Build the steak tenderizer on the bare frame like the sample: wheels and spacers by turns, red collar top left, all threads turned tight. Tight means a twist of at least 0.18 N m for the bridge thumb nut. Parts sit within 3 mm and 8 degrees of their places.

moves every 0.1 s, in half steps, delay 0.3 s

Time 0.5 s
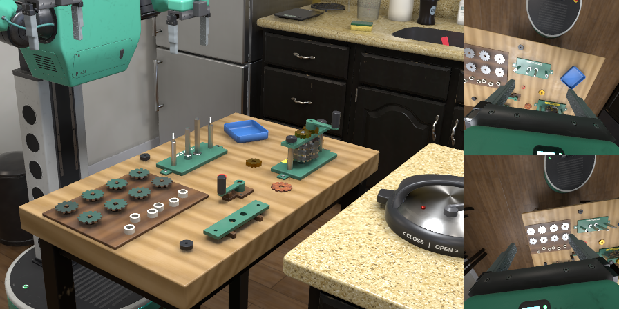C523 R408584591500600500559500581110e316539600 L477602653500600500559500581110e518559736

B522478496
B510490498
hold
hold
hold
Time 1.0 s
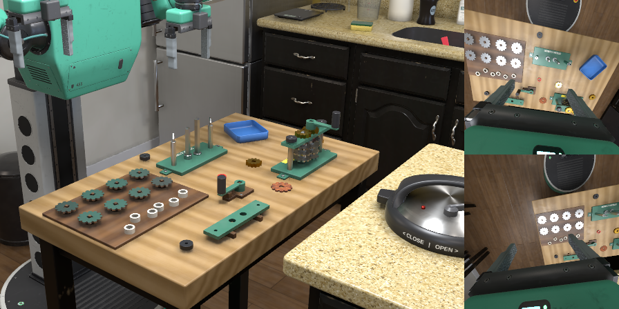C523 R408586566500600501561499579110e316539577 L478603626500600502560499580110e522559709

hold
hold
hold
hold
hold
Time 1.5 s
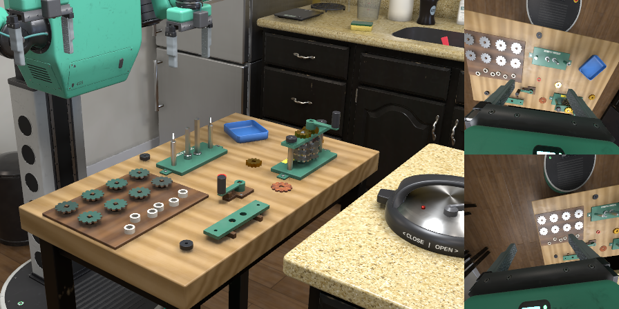C523 R408585567500600501561500579110e316540577 L479602627500600501560499580110e521559708

hold
hold
hold
R497498501500502500500
R493498501500506500500
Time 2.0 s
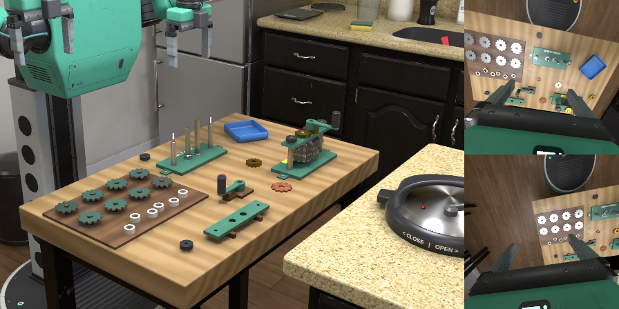C523 R408585567500600501561500579110e316539577 L479602628500600501560499580110e522559708

R486500498501510498500
R481504494501514498500
R475506492501516498500e479514504
R472508490501520498500e476516505
R470510489502524496500e472524504
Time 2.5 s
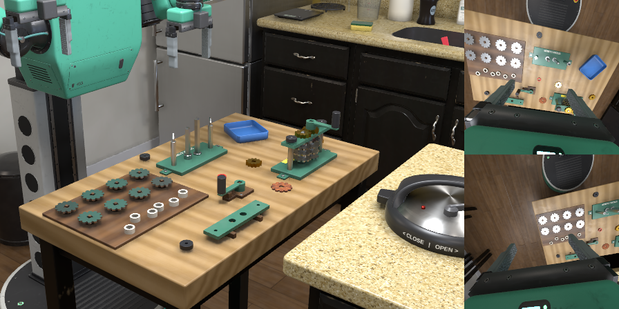C523 R406586566500600501565499576110e314541577 L479602628500600501560499580110e522559708

R470514489503528497500e471532501
R467518490506530496500e470538500
R467524490506532496500e470542500
R469526491506532496500e470546498
R472530495508534497500e474554495
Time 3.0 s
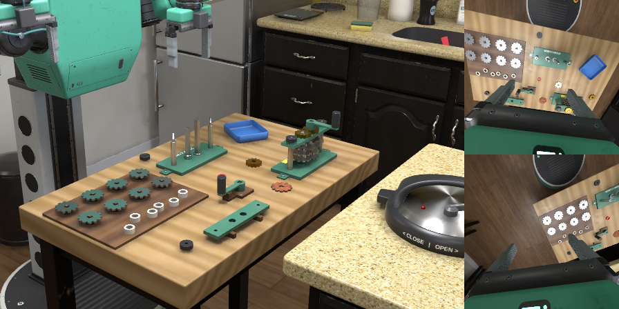C523 R399589563503600503580495560110e307548578 L479602628500600501560499580110e522559708

R477534499510534498500
R484538502510534498500
R490540504510532498500e488566488
R497542507512532498500e497574481
R505542513513530501500e506574476
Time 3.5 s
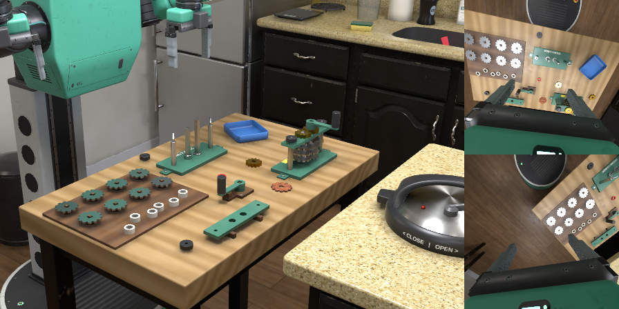C523 R392598561509599509594489533110e299562577 L479602627500600501560499580110e522559708

R515540515510528502500e513566475
R522538520510526502500e521566472
R529536523510524502500e531564468
R535530526507520503500
R540526528505520504500e545554465
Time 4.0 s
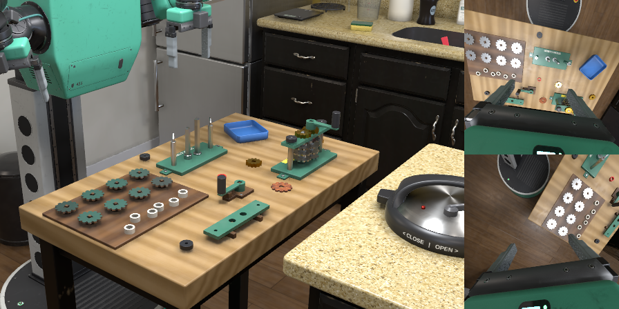C523 R393609563513598516599487505110e298578573 L479602627500600501560499580110e522559708

R543522531504518506500e552544465 Le499500497
R543518531501516507500e556532465
R547512533499516508500e563524464
R547508533497514507500e562516467
R541504530497512507500e557508472
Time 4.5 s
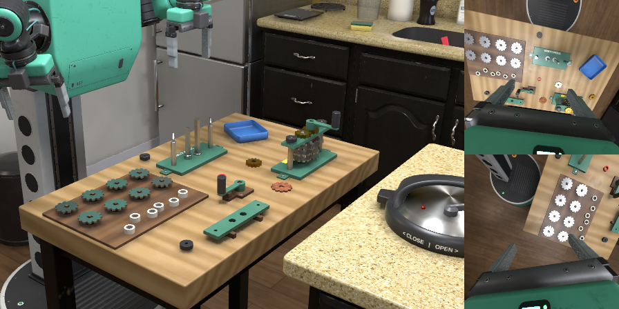C523 R403617569512597520599491486110e307592565 L479603627500600501560499580110e522559708

R539502532495512507500e558498475
R535500530492510508500e558494477
R532496527491510507500e552490479
R529496523490510504500e548486483
R524494521490510504500e543486486
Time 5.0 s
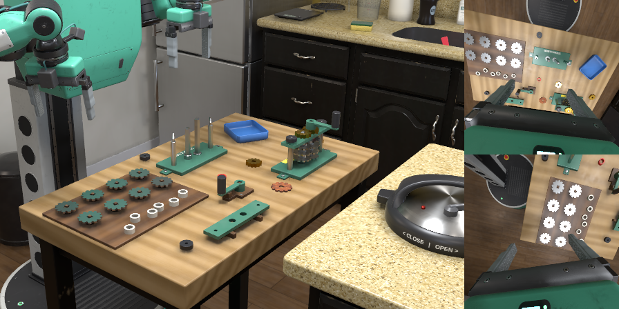C523 R415619577506599515597498474110e323595558 L479602627500600501560499580110e522559708

R520494519490508504500e542482487
R517494516491506505500e538486488
R513494514492506503500e529486493
R512494512493506501500e524486495 Le500500500
R509494510493504501500e519490495
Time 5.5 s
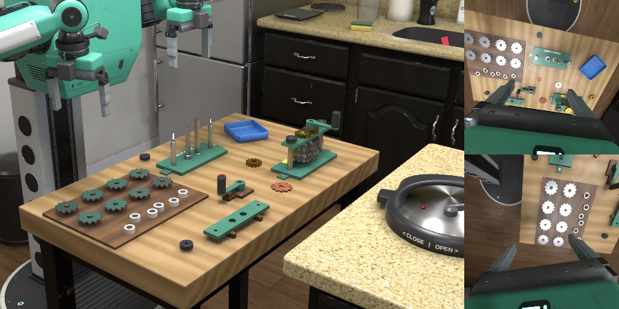C523 R421619582502600505594500466110e335592553 L479602627500600501560499580110e521559708

Re516494498
R502496505
hold
hold
hold
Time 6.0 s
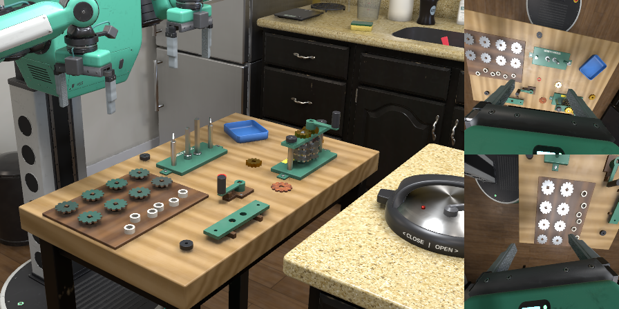C523 R424618583500600500593500463110e341589552 L479602627500600501560499580110e521559708

hold
hold
R500496504
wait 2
R500498504500500500460 L500496504
R504498510500500500460 L504488510500498500500
R512502518498500499463 L509480521500494500500
R524522530 L522486546500486500500
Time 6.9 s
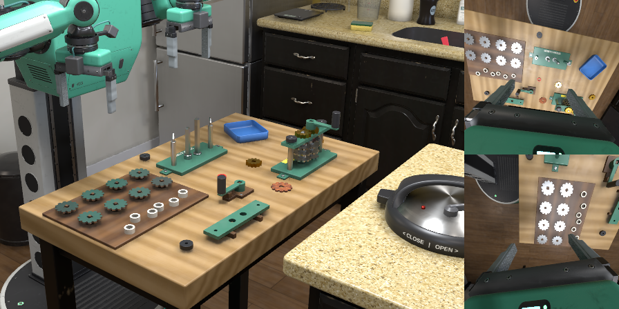C523 R424618584500600500593500463108e341588552 L479602628500600501560499580110e521558708

R537544542 L533500570500478500500
R548566551 L545516589500472500500
R551576554 L550526597500470500500
R549582553500502500500e567532496 L551532600500468500500
R547584553e569534501 L548532598500468500500
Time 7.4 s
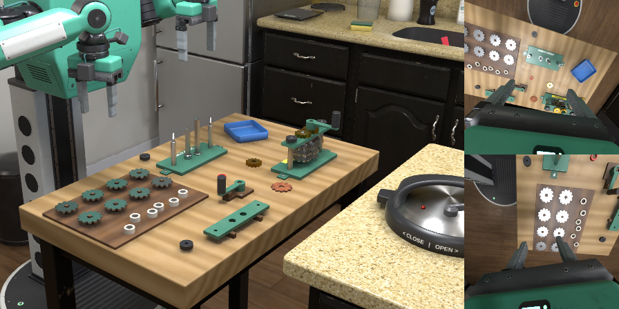C523 R430624590500600500593500463060e348590551 L484601638500600501550499587110e525558717

R545586552e570540504 L548534598500468500500
R543584548e565542506 L548536596500468500500
R536576539 L550538597500468500500
R525560528 L551534595500468500500e498528612
R513542516 L548534596500468500500e491530613
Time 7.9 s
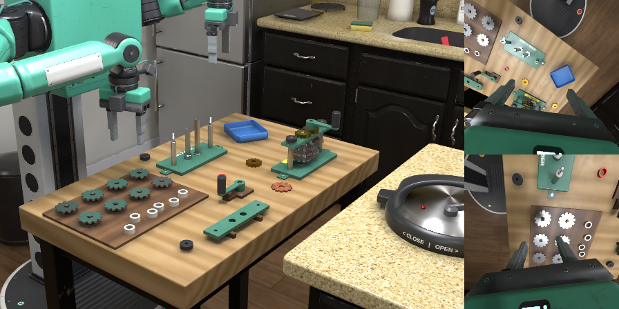C523 R443647604500600499593500462060e366598550 L497610663500600501523500597110e533563745

R504526506 L546532596500470500500e483532612
R499514502 L546532596500470500500e476534609
R497508501 L548530596500468500500
L547524594501468498500
L543520583501472498500
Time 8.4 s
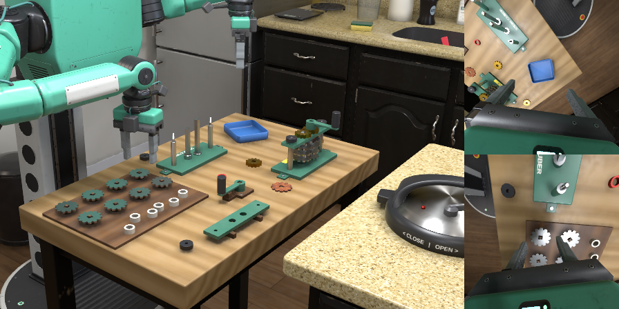C523 R448660609500600499593500462060e374606552 L510619689499600500495500600110e531572776

L530512563500480500500
L520506541500486500500
L509500519
hold
hold
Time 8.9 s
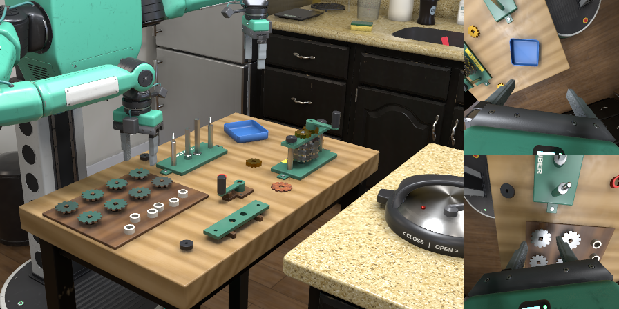C523 R448661609500600499593500462060e374607552 L520625710500600499471501596110e522581801

hold
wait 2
R498498499 L496496500
R496498498
R496500498
L496498500
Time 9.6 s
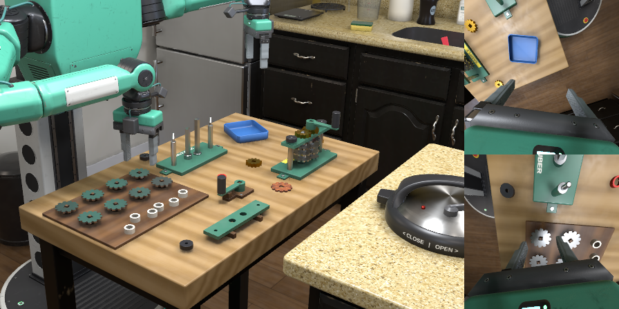C523 R448661609500600499593500462060e374607552 L521625711500600499469500595110e520582803

hold
R498498499
R496504498
R494514500502500501500
R493524501
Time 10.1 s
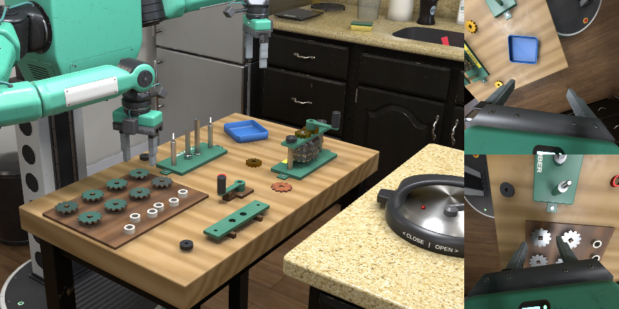C523 R447661608500600499593500462060e374607552 L521625711500600499469500595110e520582803

R496532500 L498498499
R497532501
R498524499
R498512499
hold
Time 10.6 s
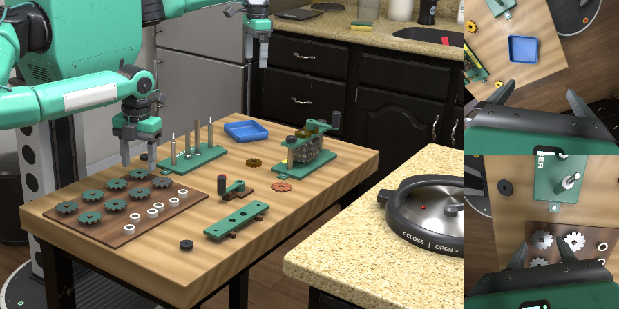C523 R447665608499600500593501462060e373609552 L521625711500600499469500595110e520582803

R497500501
R497500501500502500483
hold
hold
hold
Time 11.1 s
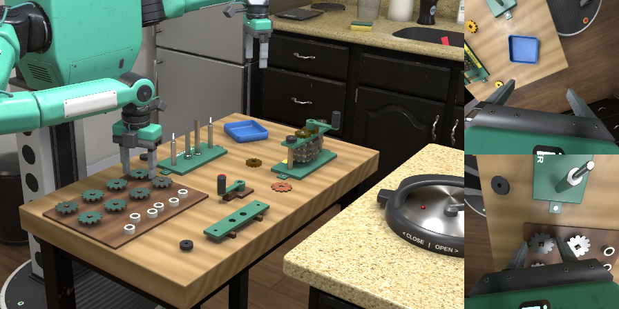C523 R447669608500600500593500462060e372611553 L521625711500600499469500595110e520582803

hold
R498498499500500500492
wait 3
R499482502
R500462504
R510438513
R520422526
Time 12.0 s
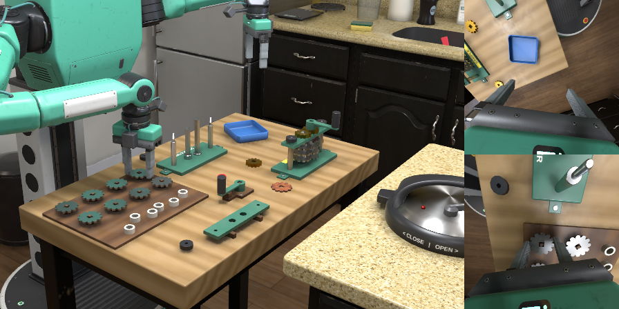C523 R447669608499600500592501461049e372611553 L521625711500600499469500595110e520582803

R537418542
R549424553500498500500
R558432563
R563442568
R566452571e605474540
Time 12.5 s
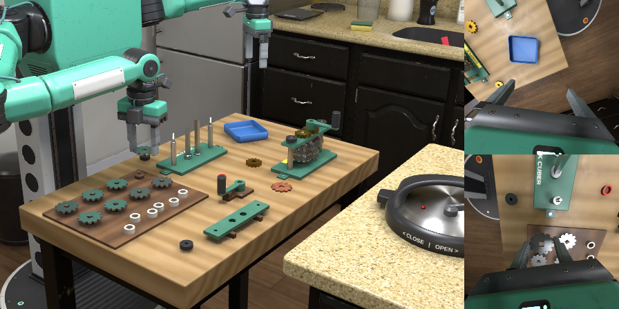C523 R451653613499600500592500461049e381605553 L521625711500600500469500595110e520582803

R568458574e602474545
R568470574e599478553
R566486571 Le501496498
R550504556
R532518537
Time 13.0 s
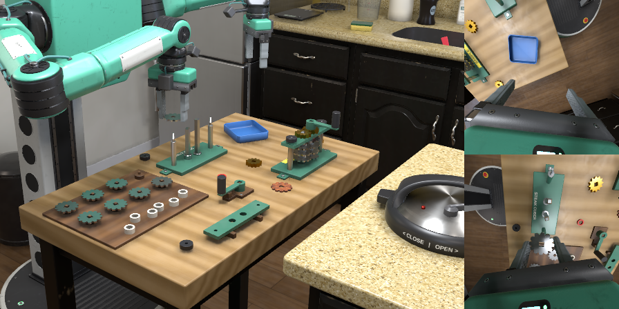C523 R469639631499600500593501462049e408598562 L521625711500600500469500595110e520581803

R513524516
R502520505
R498514499
R496508498
hold
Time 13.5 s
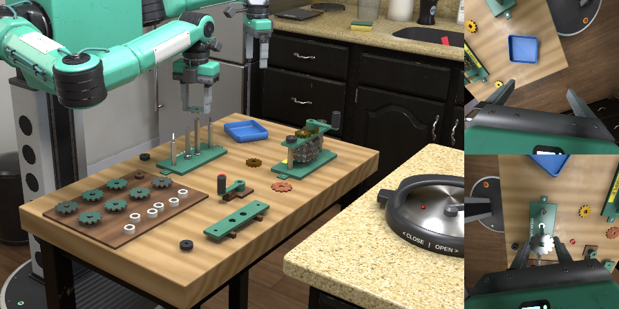C523 R481641644499600500593501462049e423597572 L521625711500600499469500595110e520581803

hold
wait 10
R497506501
R497512501501502498500
R497516501
R498516499
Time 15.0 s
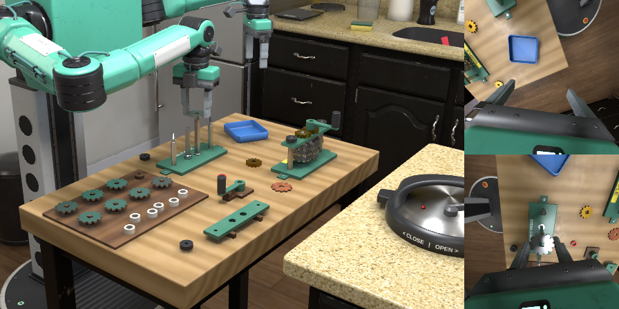C523 R481643644500600500593500462049e423599572 L521625711500600499469501595110e520581803

R498522499
R498530499
R496544500
R496556500
R496560498
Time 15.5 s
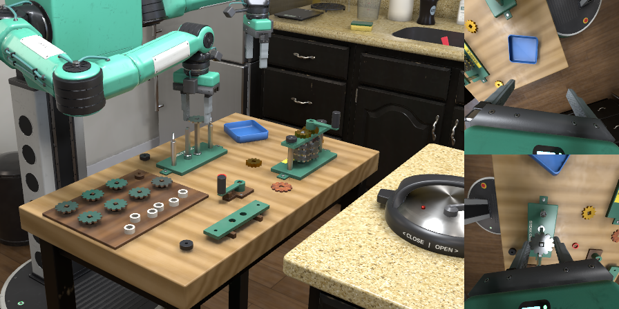C523 R481648644500600500592500461049e422601572 L521625711500600499469501595110e520581803

R498556499
R498538499
R496524498
R498508499
hold
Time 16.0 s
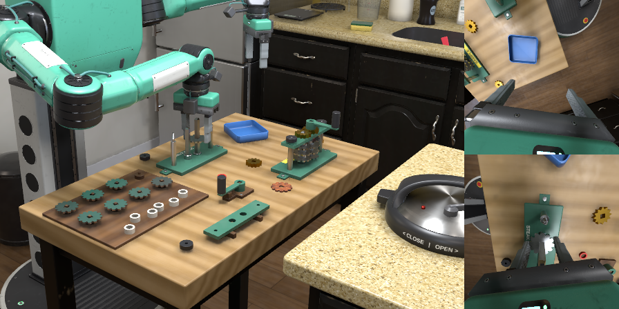C523 R481662644500600500592500461049e421609572 L521625711500600499469501595110e520581803

hold
R496498498500500500512
hold
hold
R497498501
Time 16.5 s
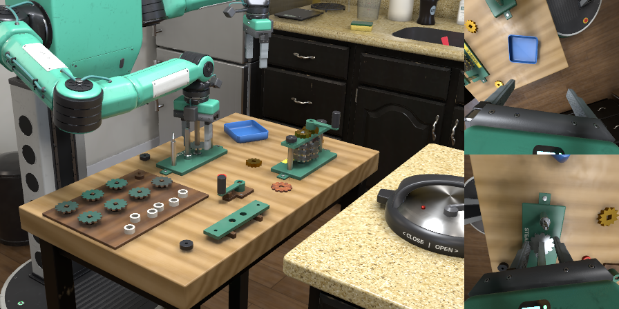C523 R481665644500600500592500461049e421611573 L521625711500600499469501595110e520581803

R497496501
R497482501
R498462499
R498434499
R496410500
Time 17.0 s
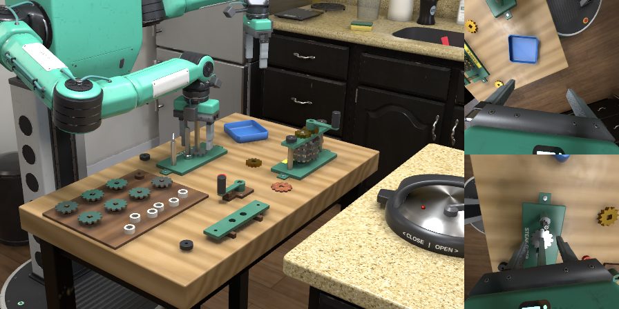C523 R481665644500600500592500461061e421611573 L521625711500600499469501595110e520581803

R496394498
R495388496
R495386491e503422497
R495388487e495404496
R494390478e487408495
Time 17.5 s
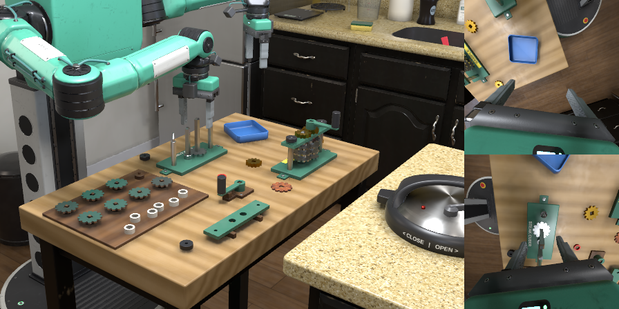C523 R481647643500600500592500461061e422601572 L521625711500600499469501595110e520581803

R494392469e475410492
R493398456499500502500e467414490
R491404444e453414487
R489420428e449438483
R489436413500500500470e440456477
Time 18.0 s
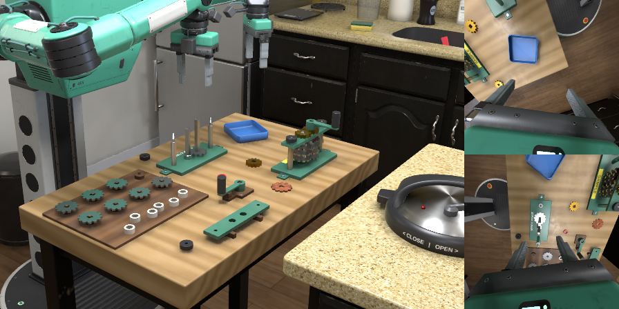C523 R480618639500600500592500461061e419578570 L521625711500600499469501595110e520581803

R487470401e441488471
R487500397498498499500e442512467
R488530399e447530467
R488554406e452540469
R489574417500500500500e458550471
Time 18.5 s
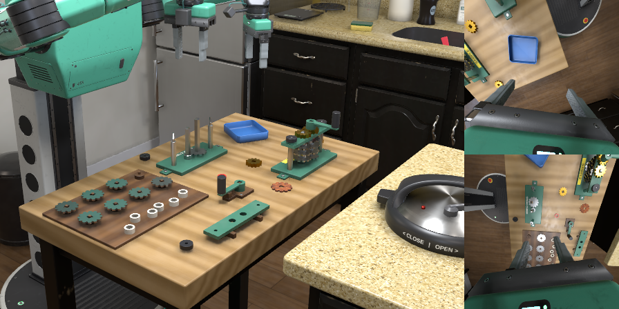C523 R478599619500600500592500461040e405564565 L521625711500600499469501595110e520581803

R490584431e464550476
R492592442e471550481
R492598451e474548485
R495602461
R495606470
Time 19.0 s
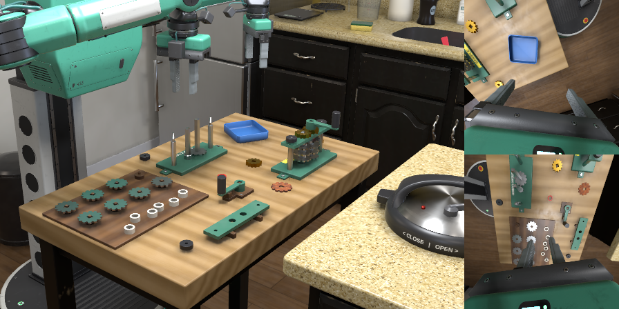C523 R476615596500600500593500462031e393574557 L521625711500600499469501595110e520581803

R497608477
R496606483
R498592490
R498572495
R498550499
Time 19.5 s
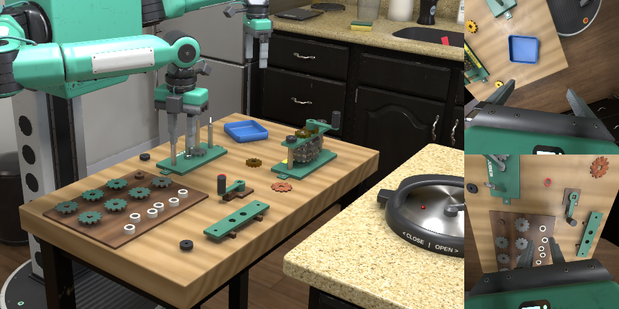C523 R475642586500600500593500462031e388587554 L521625711500600499469501595110e520581803

R497532501
R500516500
R498508499
hold
hold
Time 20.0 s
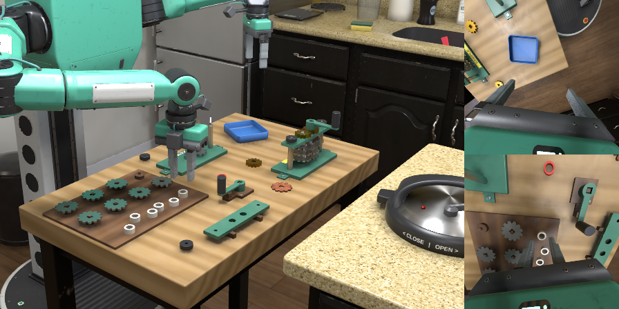C523 R475660584500600500593500462031e387596554 L521625711500600499469500595110e520581803

R497498501
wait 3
R498510499
R498522499
R498530499
R500532500
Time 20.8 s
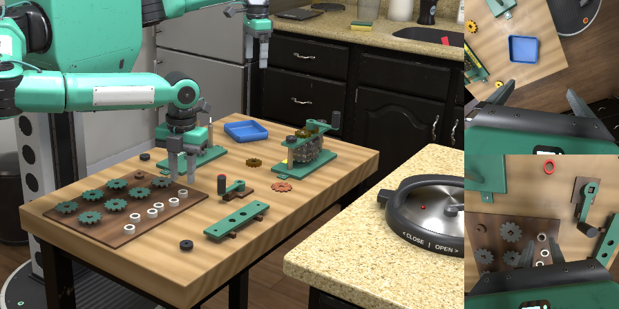C523 R475662584500600500593500462031e387596554 L521625711500600499469500595110e520581803

R499526502
R497516501
R497506501
hold
hold
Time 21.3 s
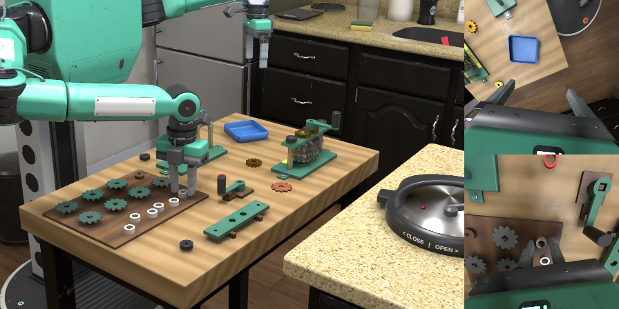C523 R475669584500600500593500462031e388600554 L521625711500600499469500595110e520581803

R497498501501498498485
hold
R498498499500500500500
hold
R498498499500500500493
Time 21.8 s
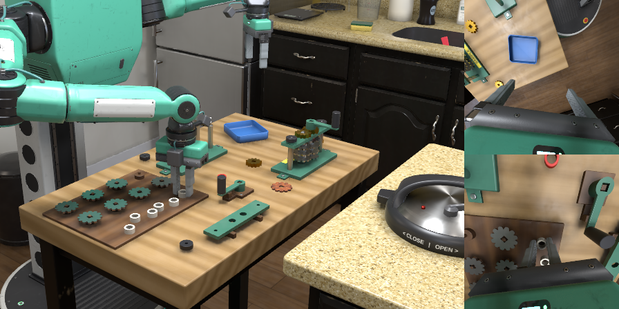C523 R475670584500600500593500463021e388600554 L521625711500600499469500595110e520581803

R497498501
R497498501500500500504
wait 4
R497484501e506486500
R498466504
R500448520
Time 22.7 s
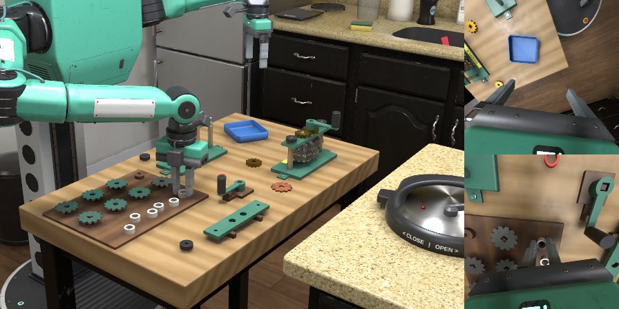C523 R475670584500600500593500463021e388600554 L521625711500600499469500595110e520581803

R500438541
R503432564
R505434580
R508440590
R507444592
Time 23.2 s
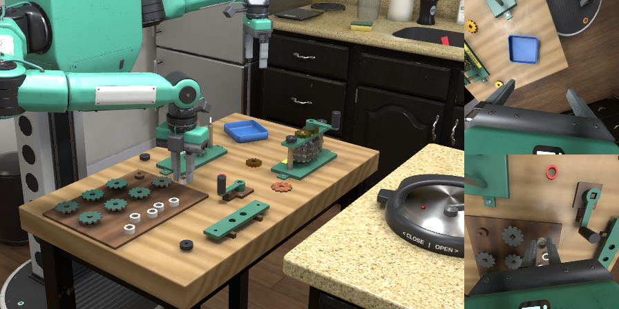C523 R475661588500600500593500463021e389595554 L521625711500600499469500595110e520581803

R505448596
R506452598
R508458599
R507464601
R506470598e567480541
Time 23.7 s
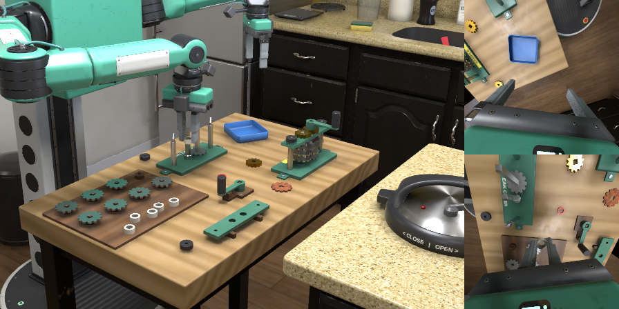C523 R478645611500600500593500463021e401589559 L521625711500600499469500595110e520581803

R505482591e561480541
R505498571e549496534
R503514549e534512523
R501520524e517512511
R497520507
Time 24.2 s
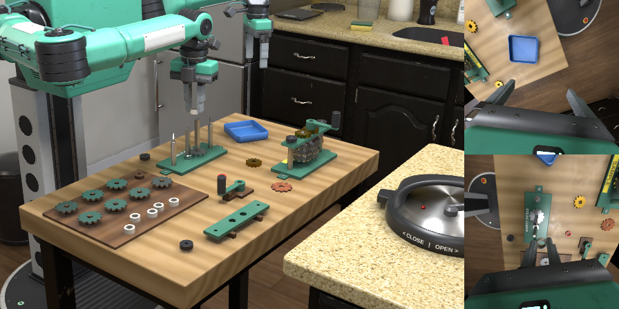C523 R480637637500600499593500463021e418583568 L521625711500600499469501595110e520581803

R496512500
R496506498
hold
R498500499
hold
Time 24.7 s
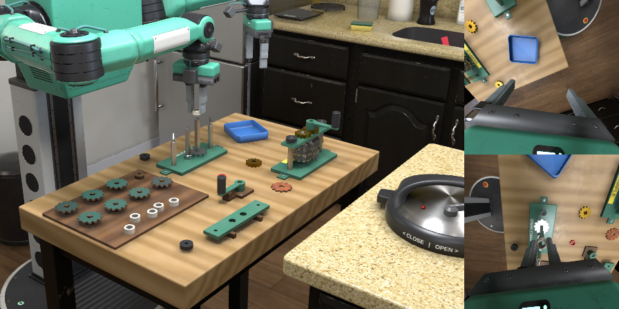C523 R481641644500600500593500463021e423585572 L521625711500600499469500595110e520581803

hold
R496506500
R496512500
R498516499
R498518499
R497526501
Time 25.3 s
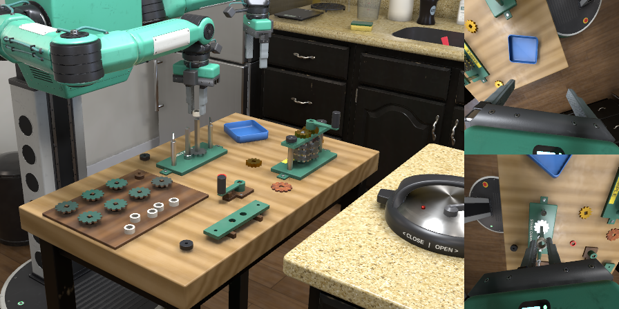C523 R481642644500600500593500463021e423585572 L521625711500600499469501595110e520581803

R496534500
R496548498
R496560498
R496564498502500501500
R497558501
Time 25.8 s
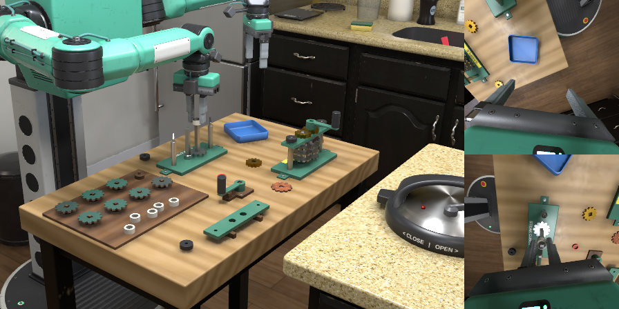C523 R481649644500600500593500463021e423589572 L521625711500600499469501595110e520581803

R497542501
R496526498
R496512498
hold
hold
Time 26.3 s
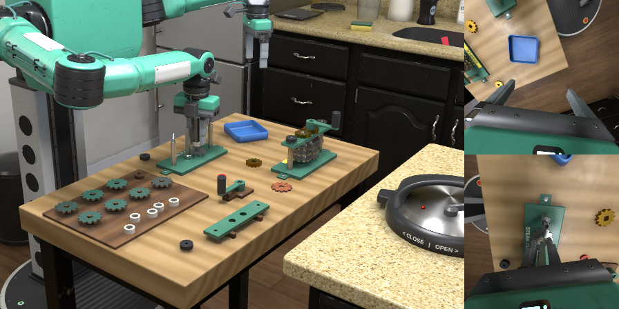C523 R481663644500600500593500463021e423598572 L521625711500600499469500595110e520581803

hold
R497498501500500500510
hold
hold
hold
R498490499
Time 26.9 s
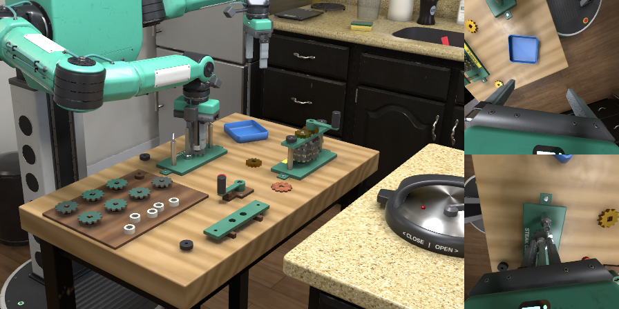C523 R481665644500600500593500463022e423599572 L521625711500600499469500595110e520581803

R496476498
R496454498
R496432498
R496422498500500500530
R496426498
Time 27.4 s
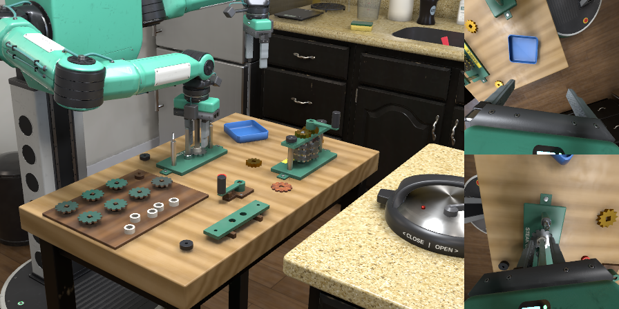C523 R481663644500600500593500463031e423598572 L521625711500600499469500595110e520581803

R492442488500498500500
R484456467500496500500
R474472443500492500500
R464488420500488500500
R459500407500486500500e418496452
